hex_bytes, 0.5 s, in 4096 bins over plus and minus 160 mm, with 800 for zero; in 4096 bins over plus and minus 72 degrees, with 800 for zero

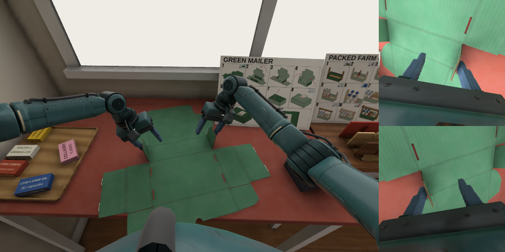R 68 493 472, -37 92 -10, -90 -38 -22, 66. L -143 495 421, 37 93 9, -90 38 -23, 66. Base. Head -8 44. Camera 573, 0 70 72, 100 0 0

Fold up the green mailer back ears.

80492FA057718058018E58056C6A068878038008AC800800800800800
